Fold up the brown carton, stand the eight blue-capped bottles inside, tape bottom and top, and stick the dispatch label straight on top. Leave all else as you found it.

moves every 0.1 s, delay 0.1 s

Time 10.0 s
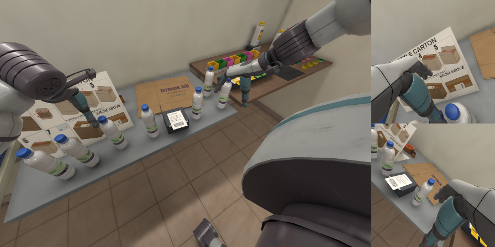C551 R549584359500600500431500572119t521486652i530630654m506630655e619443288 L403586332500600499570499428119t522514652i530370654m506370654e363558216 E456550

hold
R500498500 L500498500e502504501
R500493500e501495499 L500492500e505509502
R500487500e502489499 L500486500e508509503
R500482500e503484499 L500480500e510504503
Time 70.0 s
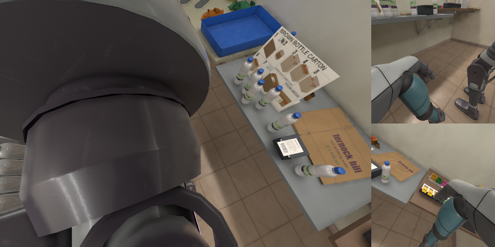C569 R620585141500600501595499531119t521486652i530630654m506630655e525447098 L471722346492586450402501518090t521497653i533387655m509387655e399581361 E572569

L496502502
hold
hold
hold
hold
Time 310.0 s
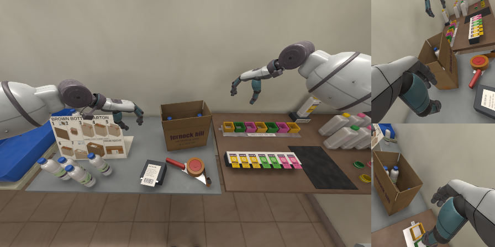C547 R574590387500600501437500577085t521505653i534610655m509611655e656558277 L429611353503600503421504438044t521474653i534410655m509410654e332544253 E500546

L453514476498502501500
L453514476
L453514477499501501500
L452514477499502502500
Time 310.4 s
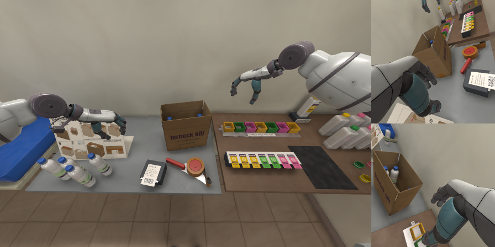C547 R574590387500600500437500577085t521505653i534610655m509611655e656558277 L409617343502600502420503440044t521474653i534410655m509410654e328543234 E500546

L452514477
L455513477498501501500
L460512480498501501500
L470509485499501501500
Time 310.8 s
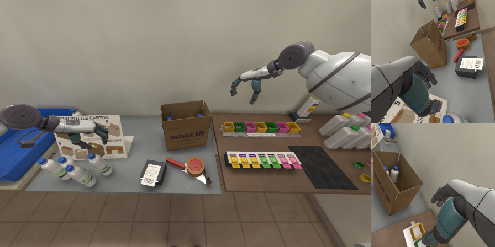C547 R574590387500600500437500577085t521505653i534610655m509611655e656559277 L388623332501600501419501442044t521474653i534410655m509410654e327540218 E500546

L479506490e500501487
L490503495
L497501499
hold
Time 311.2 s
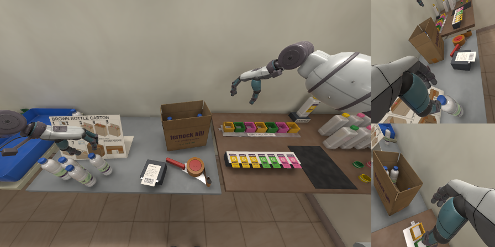C547 R574590388500600501437500577085t521505653i534610655m509611655e656559277 L379626328500600500418500442044t521474653i534410655m509410654e327540212 E500546

L500500501
hold
hold
L499504499
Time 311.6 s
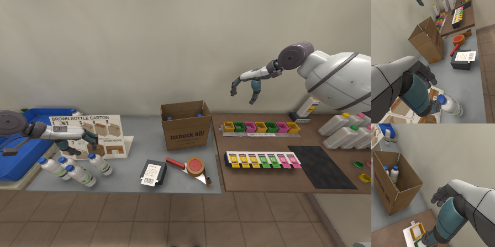C547 R574591388500600500437500577085t521505653i534610655m509611655e656559277 L378626328500600500418500442044t521474653i534410655m509410654e327540212 E500546

L499509499
L498515499
L498519499
L498520499
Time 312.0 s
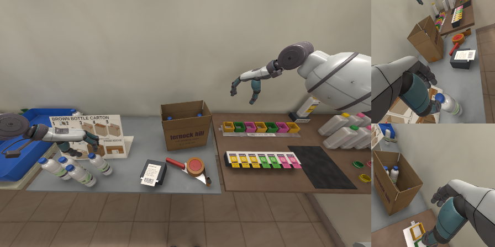C547 R574591388500600500437500577085t521505653i534610655m509611655e656559277 L378630328500600500418500442044t521474653i534410655m509410654e327541213 E500546

L499518499t500498500i500502500m500502500
L500513499t500495500i500506500m500505500
L500507500
L500503500t500496500i500506500m500505500
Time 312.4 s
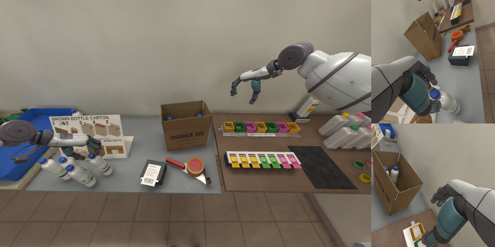C547 R574591388500600500437500577085t521505653i534610655m509611655e656559277 L378638327500600500418500442039t521472653i534413655m509412654e327541215 E500546

Lt500497500i500506500m500505500
Lt500497500i500506500m500505500
Lt500497500i500506500m500505500
Lt500497500i500506500m500505500
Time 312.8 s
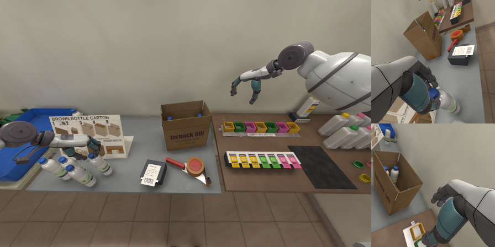C547 R574591388500600500437500577085t521505653i534610655m509611655e656559277 L377638327500600500418500442028t521468653i534421655m509419654e327541215 E500546

Lt500496500i500506500m500499500
Lt500501500i500502499m500501500
Lt501490498i499506498m499506498
Lt502480494i498510496m499510496
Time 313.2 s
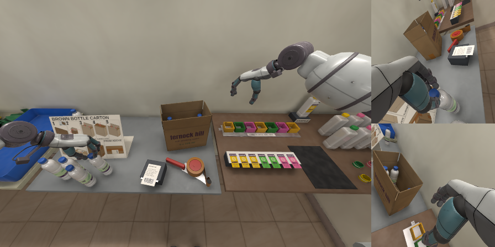C547 R574591388500600500437500577085t521505653i534610655m509611655e656559277 L377638327500600500418500442023t521466653i534425655m509420655e327541215 E500546

Lt502482495i498509497m499508497
Lt502481494i498510496m500508496
hold
Lt502480495i498511497m500510497
hold
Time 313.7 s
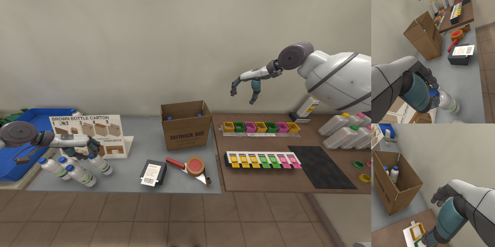C547 R574591388500600500437500577085t521505653i534610655m509611655e656559277 L377639327500600500418500442019t522464652i534426654m509423654e327541215 E500546

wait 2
L500498500
L500495500
L501488500t502478493m499510495
L504479501t503476492i497513495m499512495
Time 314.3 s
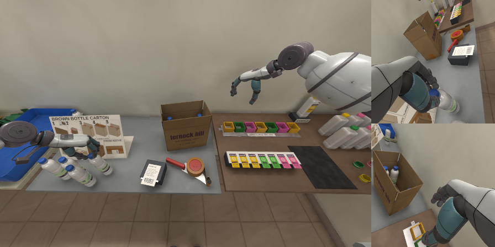C547 R574591388500600500437500577085t521505653i534610655m509611655e656559277 L378638327500600500418500442019t521464653i534426655m509423655e327541215 E500546

L511470504t503473491i497515495m499514494
L519463507t503472490i497515494
L526459511
L531458513499499499500
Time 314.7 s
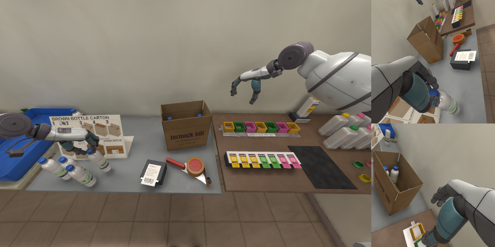C547 R574590388500600500437500577085t521505653i534610655m509611655e656559277 L382627329500600500418500442018t521463653i534426655m509423655e327540214 E500546

L534458515
L535458515500499499500
L535458514500498499500
L534458513
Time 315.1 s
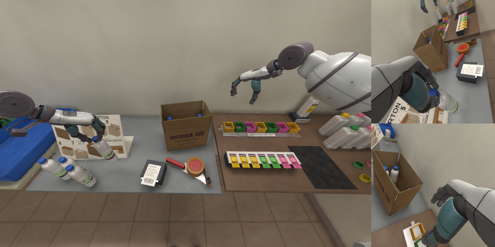C547 R574591388500600500437500577085t521505653i534610655m509611655e656559277 L396609335501600499419500441018t521463653i534426655m509423655e327540221 E500546

L535458514
L534458515500499500500
L534459515
L534458514500499499500e505493533
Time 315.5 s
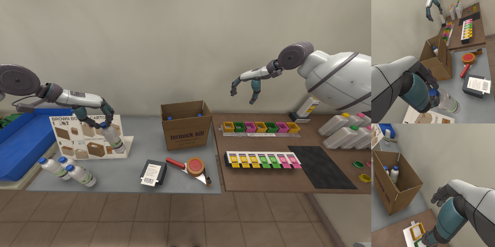C547 R574591388500600500437500577085t521505653i534610655m509611655e656559277 L411592341501600499420500440018t521463653i534426655m509423655e328540234 E500546

L535458514500499499500e506490534
L535456514500498499500
L535457514
L535460514500499500500
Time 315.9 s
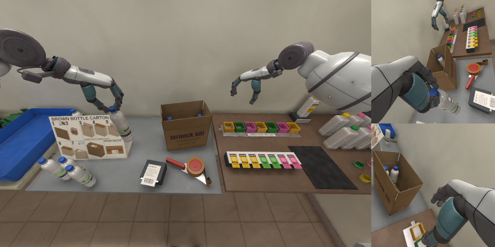C547 R574590387500600500437500577085t521505653i534610655m509611655e656558277 L425574347502600499422501438018t521463653i534426655m509423655e331537249 E500546

L536463515500499500500
L539468516500499499500e517485540
L542477517500499499500e519485540
L546485518500499499500e522487542
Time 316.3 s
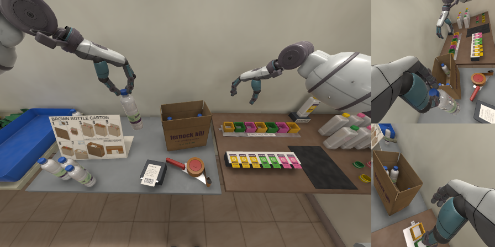C547 R574590387500600500437500577085t521505653i534610655m509611655e656559277 L441559354502600498423500437018t521463653i534426655m509423655e337532266 E500546

L549494520e525490543
L550497521501498500500e528491543
L550497521501498499500e530491541
L550499520e532493540
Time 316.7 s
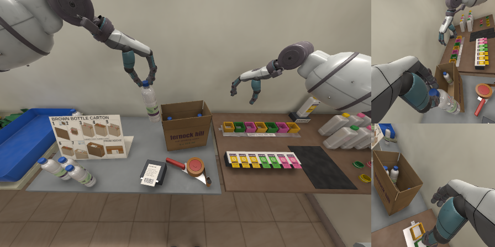C547 R574590388500600501437500577085t521505653i534610655m509611655e656558277 L462556363503600498424500435018t521463653i534426655m509423655e348527285 E500546

L550498520501499499500e534492539
L551497520e536492537
L551499521500499499500e538493536
L550498521500498499500e540492533
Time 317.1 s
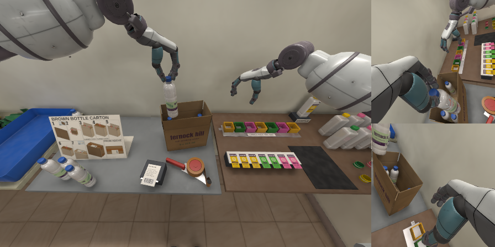C547 R574591387501600500437500577085t521505653i534610655m509611655e656559277 L483556372503600497425501434018t521463653i534426655m509423655e363523303 E500546

L550499521e541494531
L549497521e542494529
L546499519501499499500m499515493e540495525
L541499517e536497521
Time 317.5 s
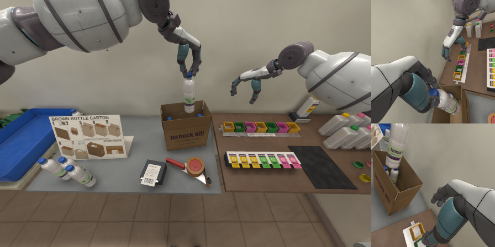C547 R574590387500600500437500577085t521505653i534610655m509611655e656558277 L505555381504600497426501433018t521463653i534426655m509423655e382520317 E500546

L530497512501499499500e527497514
L518498508e517498508
L507499504
hold
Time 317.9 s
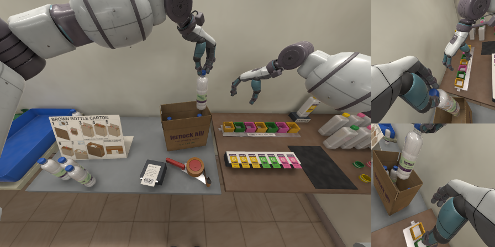C547 R574591387500600500437500577085t521505653i534610655m509611655e655559277 L519556387504600497427501432018t521463653i534426655m509423655e394519324 E500546

hold
hold
L500503500
L501510500
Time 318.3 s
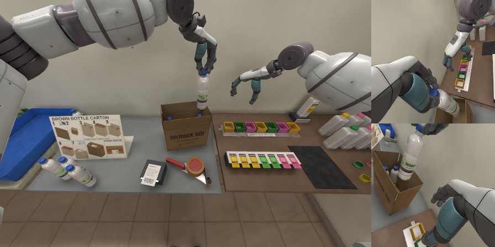C547 R574591388500600500437500577085t521505653i534610655m509611655e656559277 L520556388505600497427502432018t521463653i534426655m509423654e395519324 E500546

L501521500500499500500
L500529501
L499537501500499499500e496518501
L499540501499500498500e495520500
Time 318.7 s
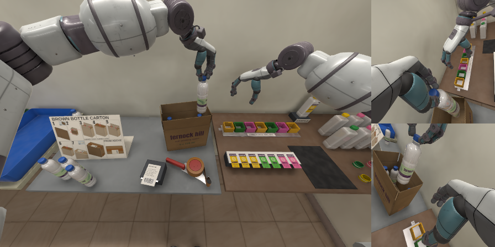C547 R574591388500600500437500577085t521505653i534610655m509611655e656559277 L520565388505600497428502431018t521463653i534426655m509423654e394524325 E500546

L500541500499500497500e495523500
L500542500499500497500e495524500
L500544499499500498500e496525500
L500544499e497524500
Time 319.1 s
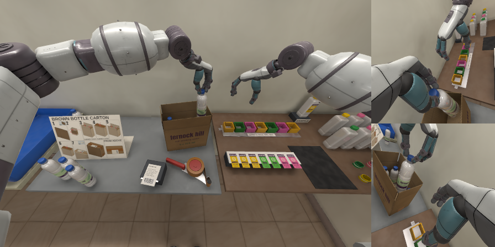C547 R574591387500600500437500577085t521505653i534610655m509611655e656559277 L520584388508600496428503431018t521463653i534426655m509423654e392533325 E500546

L500543500500500499500e499523499
L500546500e500524499
L500545500e501523499
L500546499e502524499
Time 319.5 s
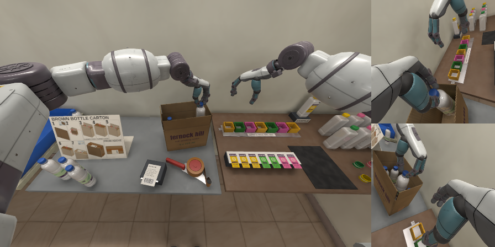C547 R574590387500600501437500577085t521505653i534610655m509611655e656558277 L520604388509599495428503431018t521463653i534426655m509423654e392544325 E500546

L500545499e502524499
L500542500e503522499
L500537499e503520499
L500530499e502516499
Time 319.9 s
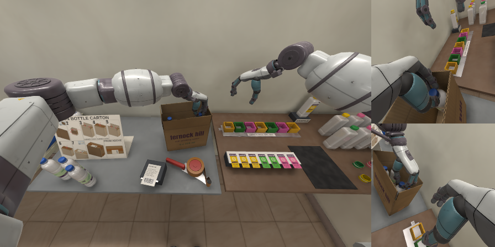C547 R574591388500600500437500577085t521505653i534610655m509611655e656559277 L520624388509599495428503431018t521463653i534426655m509423654e393555325 E500546

L500521499e502511499
L500517499t503479493i498511496m500511495e501509499
L500509500t501493499i499504499m500504499
L500505500t500501500i500499500m500499500
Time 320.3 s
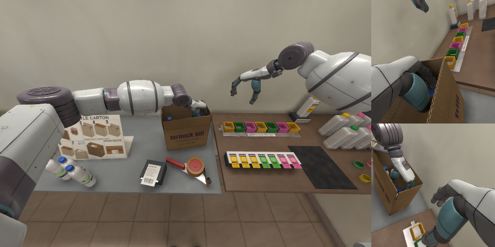C547 R574590387500600500437500577085t521505653i534610655m509611655e656558277 L520635388509599495428503431018t521463653i534426655m509423654e394560324 E500546

L499501500
L499502499i500499500m500499500
Lt500500499i500499500m500499500
Lt500502500i500497500m500497500
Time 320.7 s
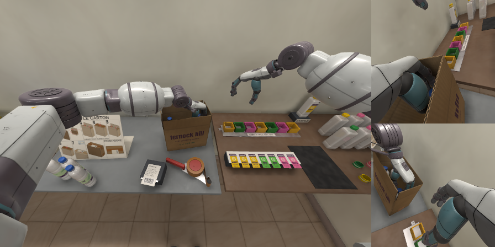C546 R574591388500600500437500577085t521505653i534610655m509611655e656559277 L520637388509599495428504431022t521465653i534424655m509421655e394561324 E500546

Lt500506500i499491499m500493499
Lt500508500i500487499m500491499
Lt500505500i499488499m500495500
Lt501500501
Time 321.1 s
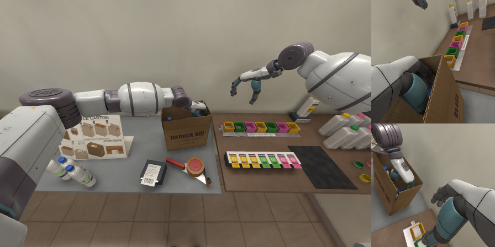C547 R574591387500600500437500577085t521505653i534610655m509611655e656559277 L520637388509599495428503431035t521471653i533416654m509415654e394561324 E500546

Li500496500
hold
Li501500500
hold
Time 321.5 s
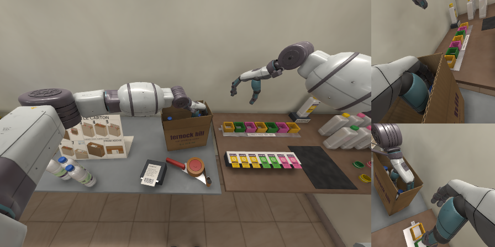C547 R574590387500600500437500577085t521505653i534610655m509611655e656559277 L520637388510599495428504431039t521471654i533410654m509413654e394561324 E500546

Li501501500
L501498500t500500499
L502495501i500502501
L502489501
L501481501i500502501
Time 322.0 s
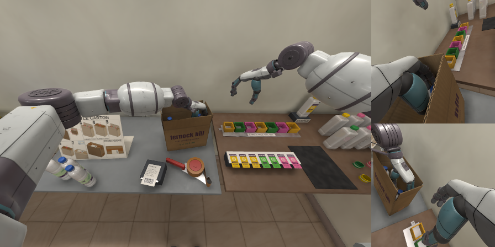C547 R574590387500600500437500577085t521505653i534610655m509611655e656559277 L520636388510599495428504431038t522470653i534411654m509413654e394561324 E500546

L500473501
L499465502e497479502
L499457502e497474502
L499451501i500500499e496473501
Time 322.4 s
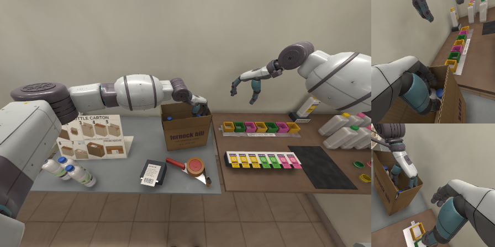C547 R574590387500600500437500577085t521505653i534610655m509611655e656559277 L520625389510599495428504431037t522471653i534413655m509413654e393555325 E500546

L497450499500500500500e494474499
L490456496e489477496
L481465492t500504500i500496500m500497500
L469478487500501501500
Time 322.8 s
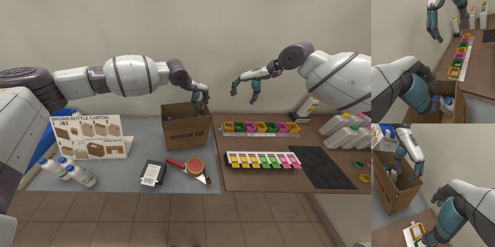C547 R574591387500600500437500577085t521505653i534610655m509611655e656559277 L518605388509599496428504431037t522471653i534414654m509413654e390544324 E500546

L460488482
L454495478500501501500e459496472
L452499476500502501500e458497468
L451500476e458498465
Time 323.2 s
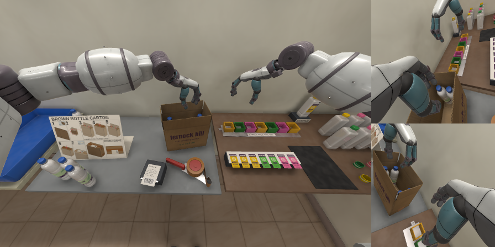C547 R574590387500600500437500577085t521505653i534610655m509611655e656559277 L502598381508600496427504431044t521474653i534410655m509410654e375541315 E500546

L451501476e460500463
L451502477500502501500e461500462
L451502477e464500460
L451506477499502501500e466502458
